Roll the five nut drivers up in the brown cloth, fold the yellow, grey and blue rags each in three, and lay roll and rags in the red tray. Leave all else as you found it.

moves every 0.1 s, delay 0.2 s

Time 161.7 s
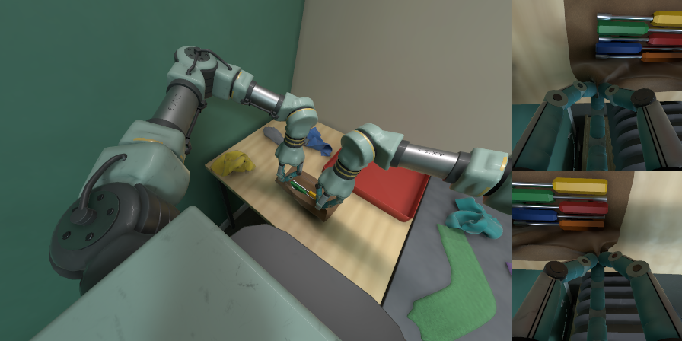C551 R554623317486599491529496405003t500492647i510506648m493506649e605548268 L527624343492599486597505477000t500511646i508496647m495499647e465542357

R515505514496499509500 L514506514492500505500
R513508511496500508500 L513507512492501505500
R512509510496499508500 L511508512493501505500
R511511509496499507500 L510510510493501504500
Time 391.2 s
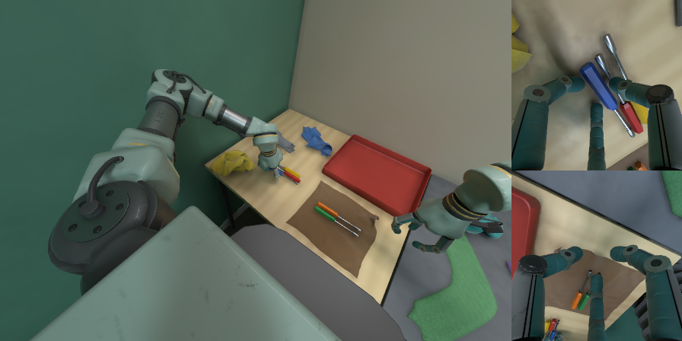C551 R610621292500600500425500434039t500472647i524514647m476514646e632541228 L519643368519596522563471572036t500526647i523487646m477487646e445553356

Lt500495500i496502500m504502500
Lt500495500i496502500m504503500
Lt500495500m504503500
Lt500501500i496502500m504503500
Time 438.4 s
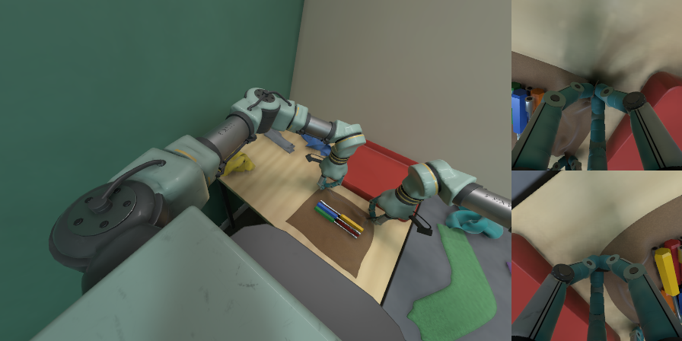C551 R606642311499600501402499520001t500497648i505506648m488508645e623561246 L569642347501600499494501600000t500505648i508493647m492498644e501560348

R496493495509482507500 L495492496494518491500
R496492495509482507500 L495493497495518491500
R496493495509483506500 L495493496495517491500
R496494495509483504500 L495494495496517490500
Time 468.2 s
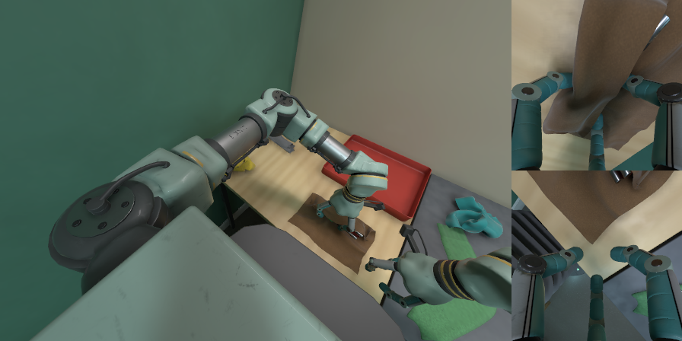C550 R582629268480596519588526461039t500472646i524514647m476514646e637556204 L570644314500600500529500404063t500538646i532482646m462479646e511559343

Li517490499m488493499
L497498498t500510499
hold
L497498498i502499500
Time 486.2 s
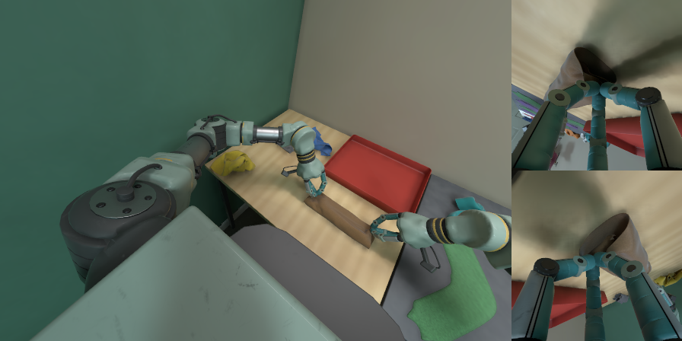C551 R599640302463586534416453527000t500490643i507499647m493498647e630585212 L559640337537586465468547582002t500513644i508500646m494500647e466583353

hold
hold
R499499499
hold
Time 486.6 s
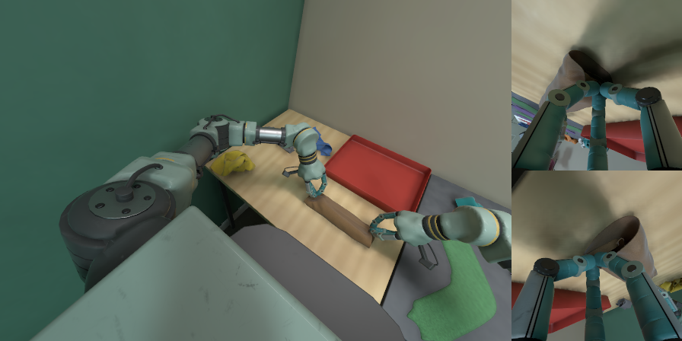C551 R600641303466588532414457528000t500490643i507500647m493498647e630584214 L559641337535588467466544583002t500513644i508500646m494500647e468583353

Rt500502500m516495491
Rt500499501i491498494m509499494 Lt500498499i491500495m509502494
Rt500493503i503505498m497506498 Lt500504501i502494499m497495498
Rt500490503i511510499m489510499 Lt500507502i510490500m489490499
Rt500491503i512510500m488511500 Lt500508503i511490501m488490500
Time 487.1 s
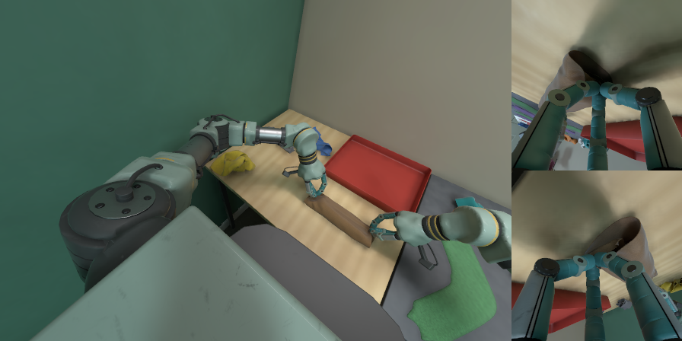C551 R600641303466588532414457528000t500489643i507500647m493498647e630584214 L559641337535588467466544583002t500513644i508500646m494500647e468583352

Ri510508501m490510501 Li510492501m489492501
Ri505504501m496505501 Li505497501m495497501
Rt500499500 Lt500501500i501499500
hold
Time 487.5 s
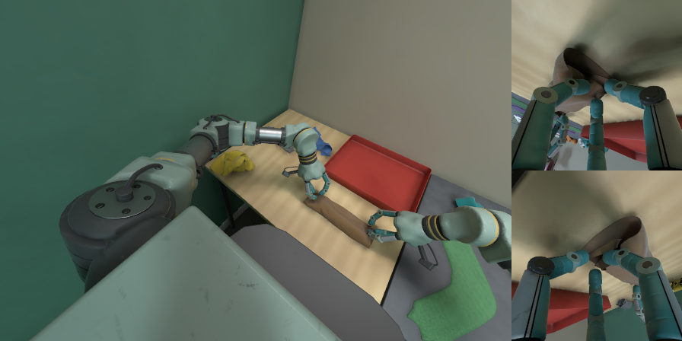C551 R600641303466588532414457528023t500480647i517510646m483508646e630584214 L559641337535588467466544583024t500520647i517490647m483490646e468583352

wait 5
R500495498 L498496501
R502492497 L497492502
R504487495 L495487504
R505484494 L494484504
R506482493 L493482505
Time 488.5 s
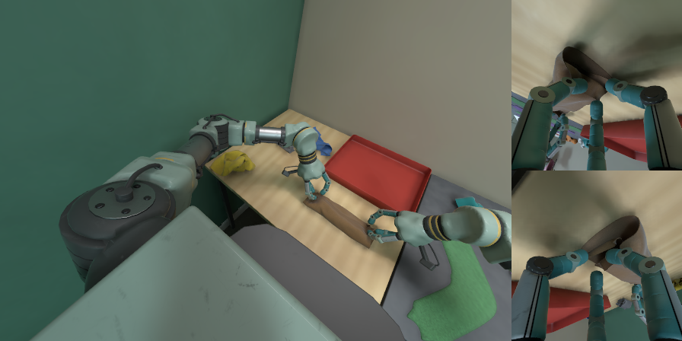C551 R600640302466588532414457528026t500479647i519511647m482510647e630584214 L558640338535588467466544583027t500521647i518489647m482489647e468582353

R506482493 L493482505
R505485494 L494484504
R503488496 L495488503
R501493497
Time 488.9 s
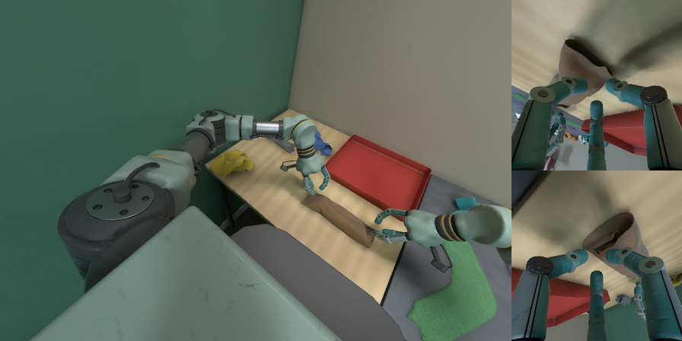C551 R602635300466588532414457528026t500479647i519511647m482510647e631581211 L556635340535588468466544583027t500521647i518489647m482489647e465579354

R500496498
hold
hold
hold
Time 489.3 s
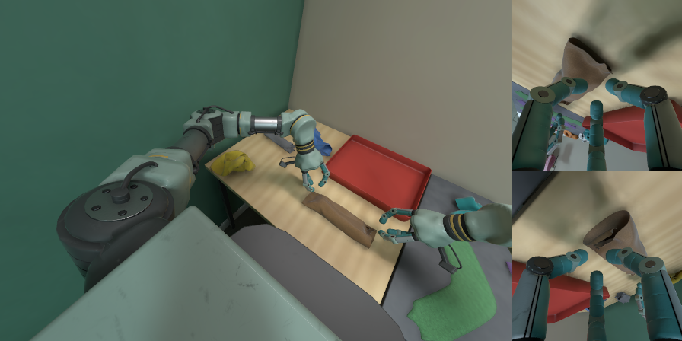C551 R603632299466588532414457528026t500479647i519511647m482510647e632579210 L555632341535588467466544583027t500521647i518489647m482489647e464577354

R500496497500498499500t500493500i506503500m494504500 L501496497502500502500t500508500i507496500m493496500
R501494495499496497500 L504493495504501504500t500516500i514492500m486492500
R502491492499494495500m495503500 L506491492506502505500t500523500i521488500m479488500
R502491491499493494500 L507491491506503505500t500526500i524487500m476487500
R502491490499493494500 L507491491507502505500t500527500i525486500m475486500
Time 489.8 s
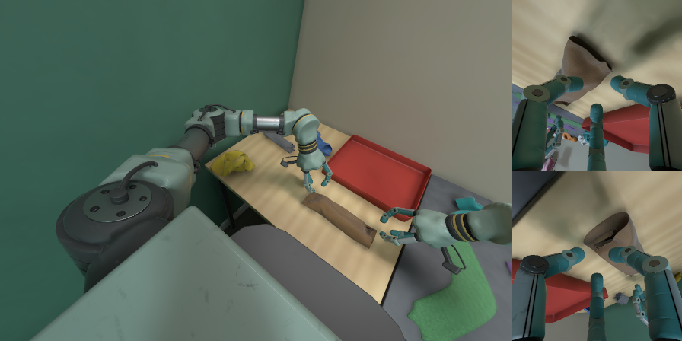C551 R604631298467589530413459526037t500473647i523513647m477513647e633578210 L556631340532590470466541585046t500532647i526484647m474484647e466576355

R502491491499493494500 L507490492507502506500t500525500i524486500m476486500
R503490491499493494500 L506491492507502506500t500518499m483490499
R502491491499493495500 L507491492506502505500t500510499
R502491492499493495500 L507493491506502505500
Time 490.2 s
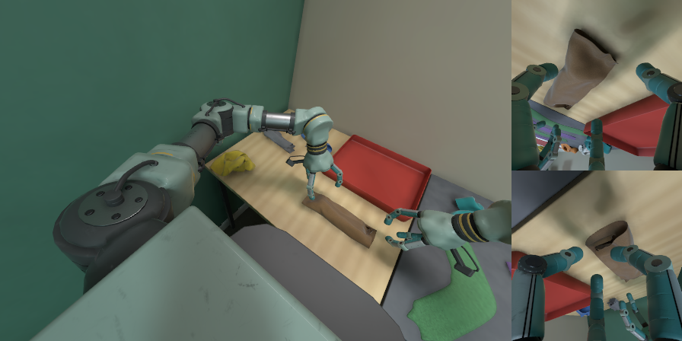C551 R605628295471592527408466518040t500472647i524514647m476514647e634574210 L559628337525594477466531589113t500565647i556468648m444468648e472572355

R501492492499493495500 L508494491505502505500
R501492493499493495500 L508495491505502504500
R500493492499493496500 L508497491504502504500
R500493493500493497500 L508498490504502503500
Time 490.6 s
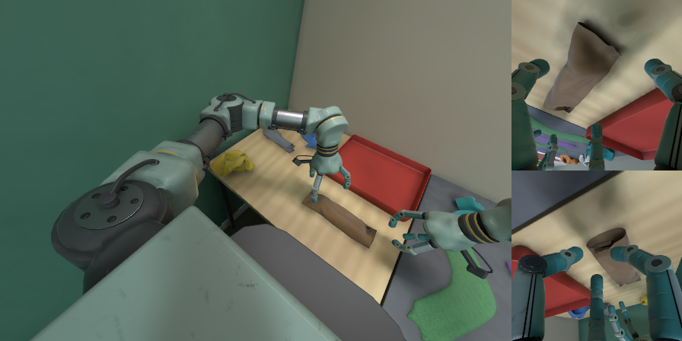C551 R606626292475594523405472510040t500472647i524514647m476514647e634571209 L562626335518597483466523591125t500571647i561465647m439465647e480567355

R500493493500494497500 L508499491504501503500
R500494493499494497500 L508500490504501503500
R499494494499494497500 L508499491503501503500
R499494494500494497500 L508500491503501503500
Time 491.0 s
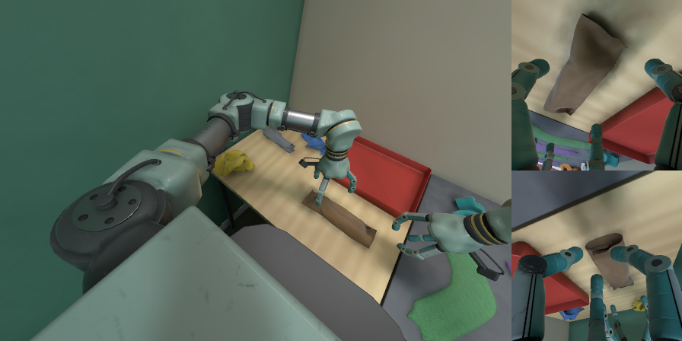C551 R607624290477595521403476503040t500472647i524514647m476514647e635568208 L565626332514598487467517593125t500571647i561465647m439465646e487565354

R499494494500494497500 L508500491503501503500
R499494494500495497500 L508500490503501503500
R499494494499495497500 L508500490503501503500
R499494494499495497500 L508500491503501503500
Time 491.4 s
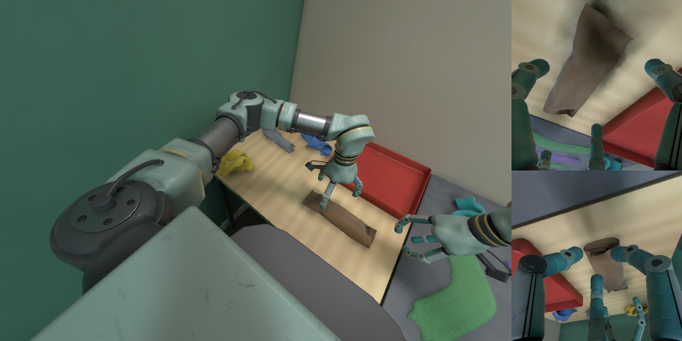C551 R607622288479596519402479495040t500472647i524514647m476514647e635566208 L568626329510599491468512594125t500571647i561465647m439465646e493564352

R499494494499494497500 L508500491503502503500
R499494494500494497500 L508500491503502502500
R500494494500494497500 L508500491503501502500
R500494494500494497500 L507500491503501503500
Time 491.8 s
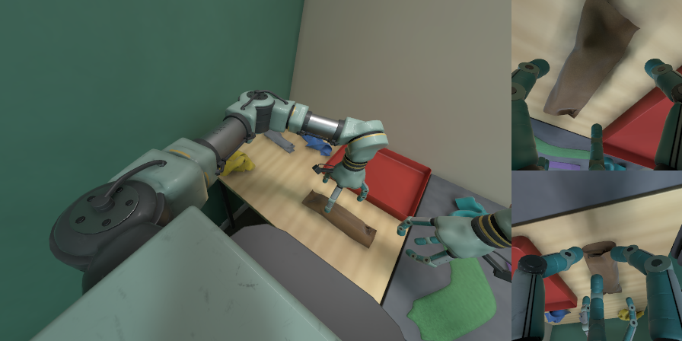C551 R607620285481597517402483489040t500472647i524514647m476514647e636564208 L571627326506600494469507595125t500571647i561465647m439465646e499562349

R499494494499494497500 L507500491503501503500
R499494495499495497500 L507500491503501503500
R499494495499495497500 L507500492503501502500
hold
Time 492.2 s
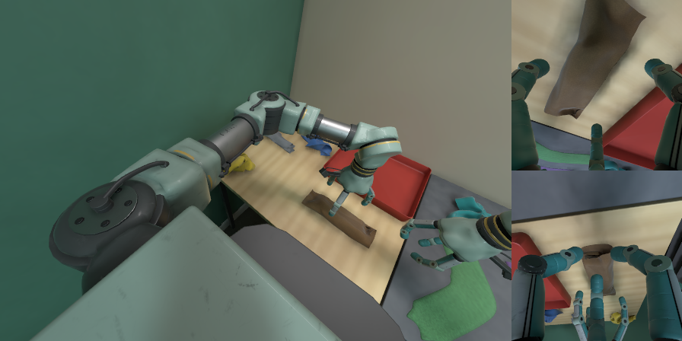C550 R607619283483597515403486482040t500472647i524514647m476514647e636562207 L574627323502600498470503595125t500571647i561465647m439465646e506561347

hold
hold
hold
hold
hold
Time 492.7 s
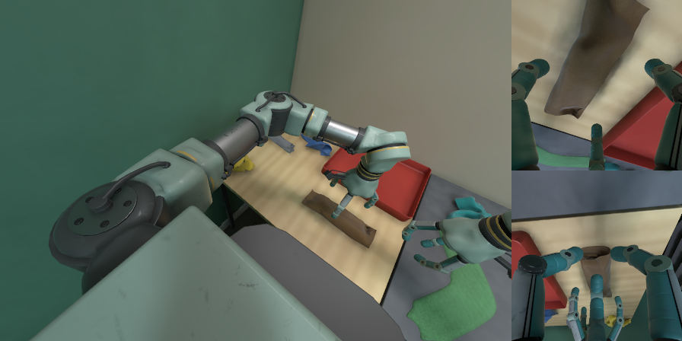C550 R607618282485598514403488478040t500472647i524514647m476514647e636560207 L576628321500600500471500596125t500571647i561465647m439465646e509560345

hold
hold
R498499500
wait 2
R498498500 L499503500
L499507500
L499514499
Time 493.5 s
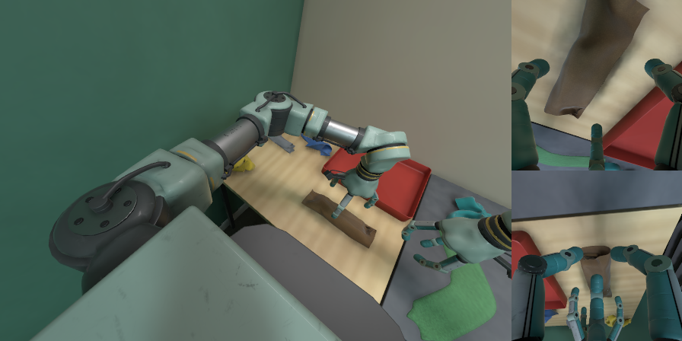C550 R607618283485598514403488478040t500472647i524514647m476514647e636560207 L576628321500600500471500596125t500571647i561465647m439465646e509560344

L499518500
L499521500
L499522500
L499522500500500500500
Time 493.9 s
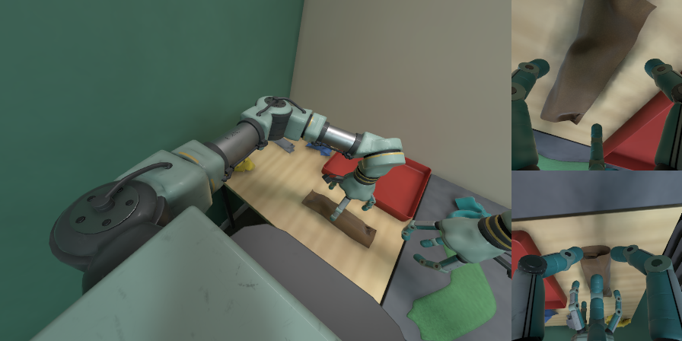C550 R607618283485598514403488478040t500472647i524514647m476514647e636560207 L576633321500600500471500596125t500571647i561465647m439465646e509563344

L499521499
L499517500
L499512499
hold
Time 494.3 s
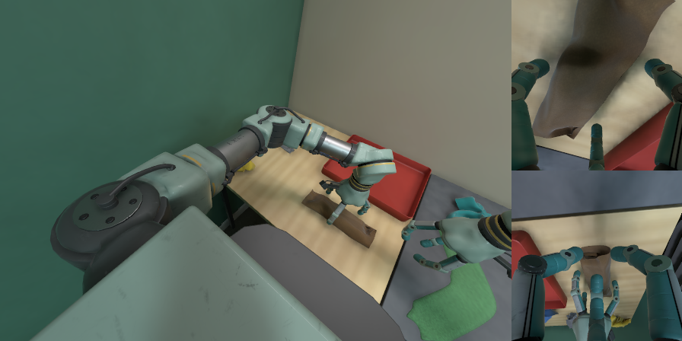C550 R607618283485598514403488478040t500472647i524514647m476514647e636560207 L576641321500600500471500596125t500571647i561465647m439465646e510569343

L499501500
L498499500
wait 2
Lt500492500i498502499m504502500
L498499499i497502499m505503500
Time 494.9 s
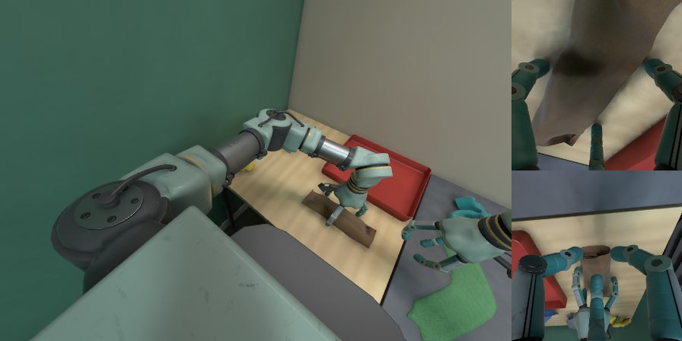C550 R607618283485598514403488478040t500472647i524514647m476514647e636560207 L576644321500600500471500596125t500571647i561465647m439465646e510571342

L497499498i497502500
Lt500498500i495503500m505503500
L497498498i495503500m505503500
L497498498m505503500
L497498498t500498500i495503500m505503500
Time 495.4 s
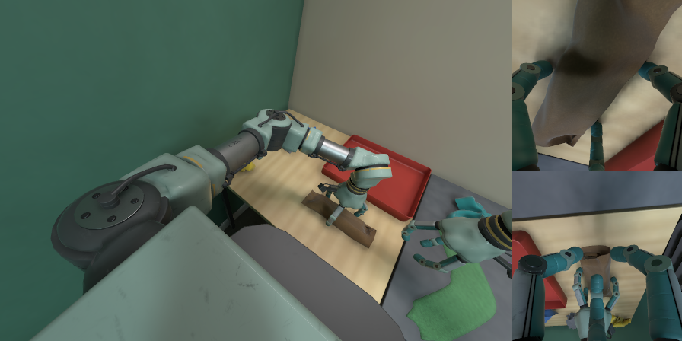C550 R607618283485598514403488478040t500472647i524514647m476514647e636560207 L576644321500600500471500596113t500563647i557467647m444468646e510571342

L497499498t500497500i495503500m505503500
L497499498t500497500i495503500m505503500
L497499498t500496500i495503500m505503500
Lt500496500i495503500m505503500
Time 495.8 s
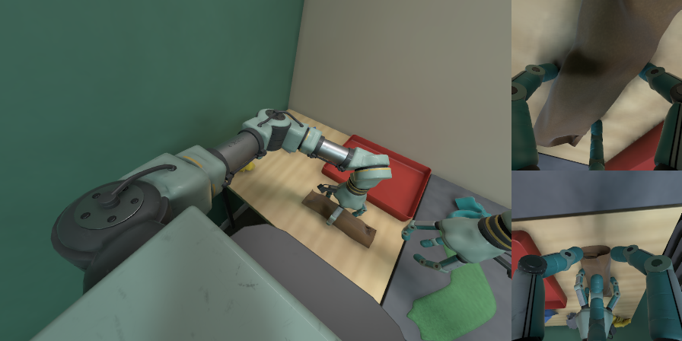C550 R607618283485598514403488478040t500472647i524514647m476514647e636560207 L575644320500600500471500596103t500562647i551471646m450471646e509571342

L497499499t500496500i495503500m505503500
Lt500496500i495503500m505503500
Lt500496500i495503500m505503500
Lt500496500i495503500m504502500
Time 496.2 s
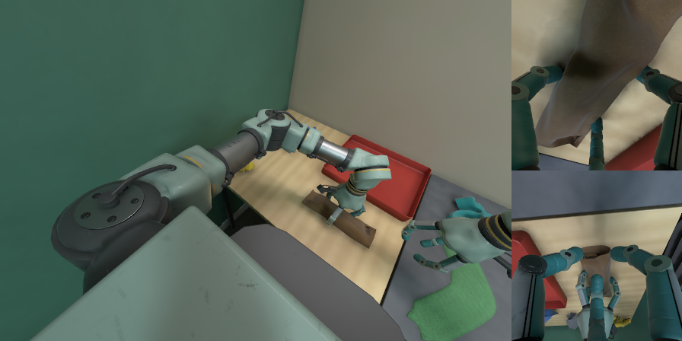C550 R607618283485598514403488478040t500472647i524514647m476514647e636560207 L575644320500600500471500596092t500557647i547473646m455474646e509571343

Lt500496500i495502500m504502500
L499498499t500496500i495502500m504502500
Lt500495500i496502500m504502500
Lt500495500i496503500m504502500
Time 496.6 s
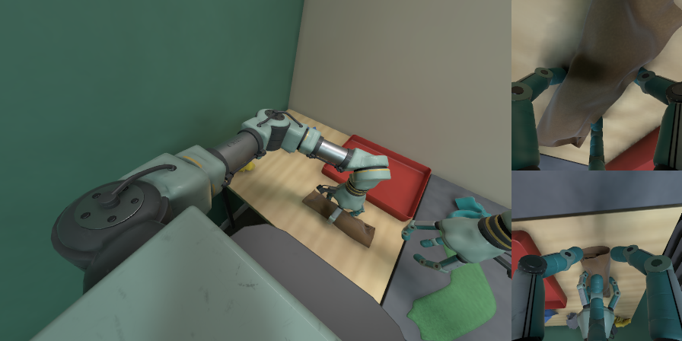C550 R607618283485598514403488478040t500472647i524514647m476514647e636560207 L574644320500600500471500596083t500552647i543476646m460477646e509571343

Lt500495500i496503500m504502500
Lt500495500i496503500m504502500
Lt500495500i496502500m504502500
Lt500495500i496502500m504502500
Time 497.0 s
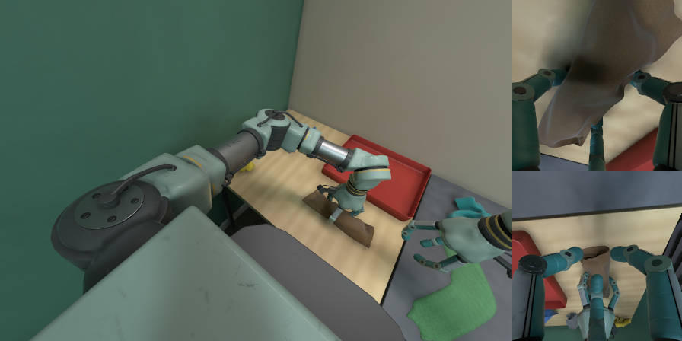C550 R607618283485598514403488478040t500472647i524514647m476514647e636560207 L575644319500600500471500596074t500547647i540477647m464479646e509571343

L498499500t500495500i499500500m504502500
Lt500495500m504502500
Lt500495500m504502500
Lt500494500i500501500m505502500
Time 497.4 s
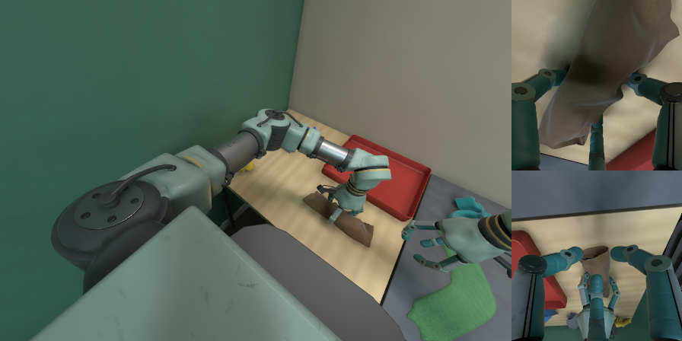C550 R607618283485598514403488478040t500472647i524514647m476514647e636560207 L575644319500600500471500596069t500543647i540477647m467481647e509571343

Lt500494500i500501500m505502500
L498499500t500494500m505502500
Lt500494500m505503500
Lt500494500i500500499m505503500
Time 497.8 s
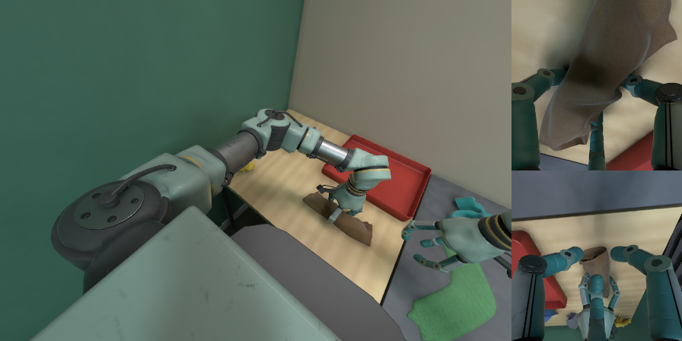C550 R607618283485598514403488478040t500472647i524514647m476514647e636560207 L574644319500600500471500596064t500538647i541476647m470483647e509571343

Lt500493500m505503500
Lt500493500m506503500
Lt500493499i500501500m506503499
Lt500493499i500501500m506503499
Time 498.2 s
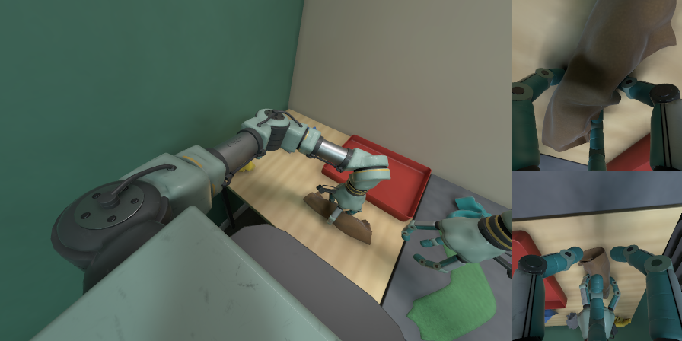C550 R607618283485598514403488478040t500472647i524514647m476514647e636560207 L574644320500600500471500596058t500532647i543475646m474486647e509571343

Lt500493499m506503499
Lt500494499i500501500
Lt500494500m505502500
Lt500494500i500501500m505502500
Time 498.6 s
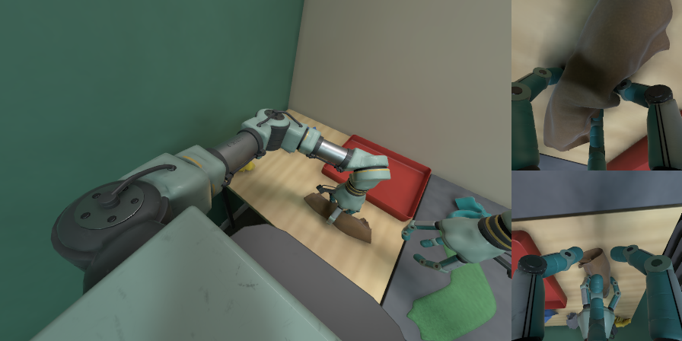C550 R607618283485598514403488478040t500472647i524514647m476514647e636560207 L574644320500600500471500596051t500525647i544474646m480489647e509571343

Lt500494500m505502500
Lt500493499m505503499
Lt500493499i499500500m505503499
Lt500494499m505503499
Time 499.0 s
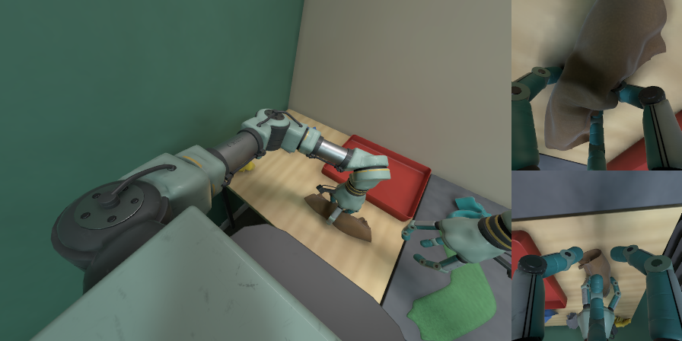C550 R607618283485598514403488478040t500472647i524514647m476514647e636560207 L574644320500600500471500596045t500520647i546474646m484491647e509571343

Lt500494500m504503500
Lt500494499i500501500m504503500
Lt500494499m505503499
Lt500493499i500501500m506503499
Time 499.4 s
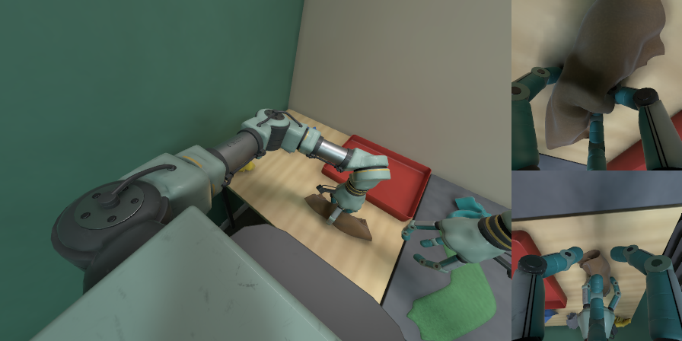C550 R607618283485598514403488478040t500472647i524514647m476514647e636560207 L574644320500600500471500596038t500514647i546473646m488493647e509571343

Lt500494499m506503499
Lt500493499m505503499
Lt500495499i499501500m506504499
Lt500498499m504504499
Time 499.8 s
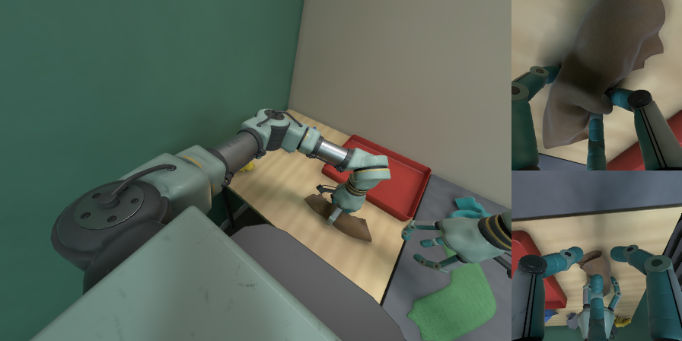C550 R607618283485598514403488478040t500472647i524514647m476514647e636560207 L574644320500600500471500596034t500510648i548472646m492494648e509571343

Lt500493496i493504500m508506495
Lt500488494i487508500m513509492
Lt500485492i482510498m516511488
Lt500487494i486508499m514510491
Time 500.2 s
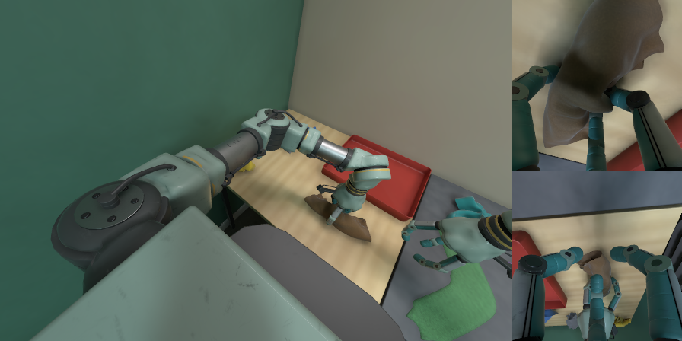C550 R607618283485598514403488478040t500472647i524514647m476514647e636560207 L574644320500600500471500596032t500509648i547473646m493495648e509571343

Lt500486493i485508499m515511490
Lt500487494i489507499m514510491
Lt500489494i491506499m512509492
hold
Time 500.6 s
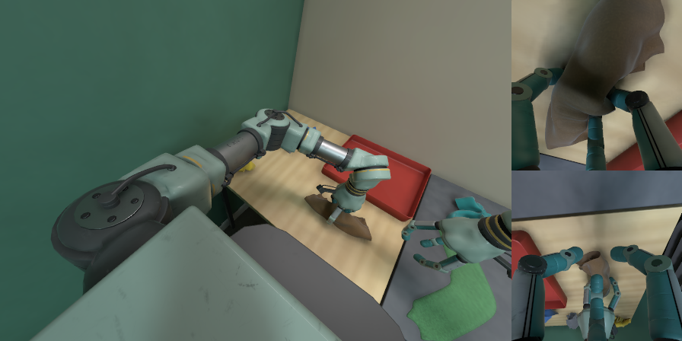C550 R607618283485598514403488478040t500472647i524514647m476514647e636560207 L574644320500600500471500596029t500508648i543475646m494494648e509571343

Lt500488494i489507499m513510491
hold
L499497500
L499494500
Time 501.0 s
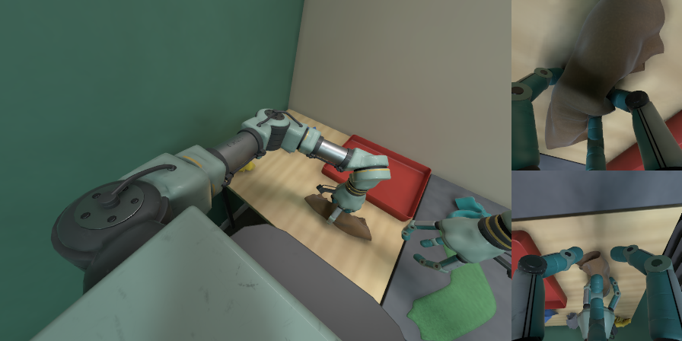C550 R607618283485598514403488478040t500472647i524514647m476514647e636560207 L574644320500600500471500596029t500508648i543475646m494494648e509571343

L499491500m514511491
L499489500t500487494i489506499m515512491
L499488500t500491496i496502499m510509494
L498488500i499500500m510509495
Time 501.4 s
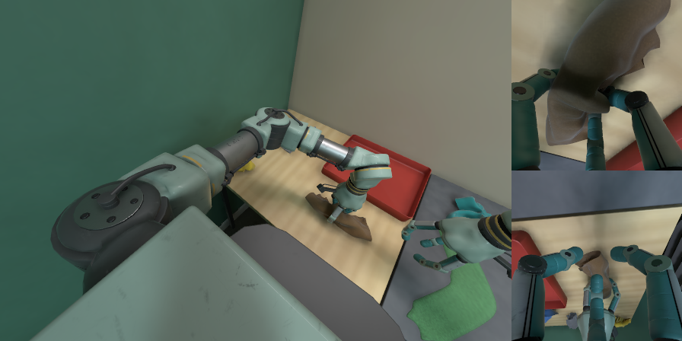C550 R607618283485598514403488478040t500472647i524514647m476514647e636560207 L574642320500600500471500596025t500507647i539478646m494493648e509570343

L498488500t500490496m511510494
L498488499
L499487499i499501500
L499488499t500489495i496503499m512512492
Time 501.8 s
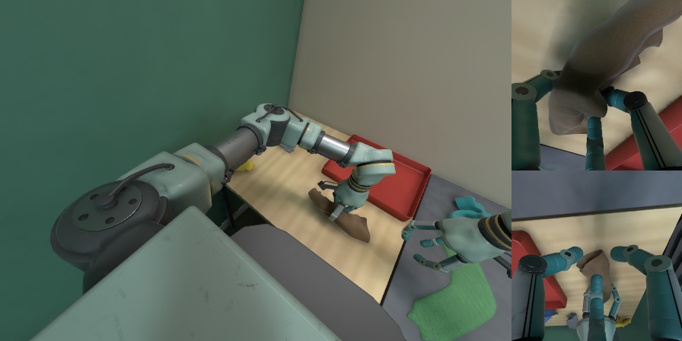C550 R607618283485598514403488478040t500472647i524514647m476514647e636560207 L574639320500600500471500596024t500506648i538478647m494492649e509568344

L499490500t500487494i494504499m514513491
Lt500486493i493505498m515514490
Lt500485493i491505499m517515489
Lt500484492i490506498m519516488
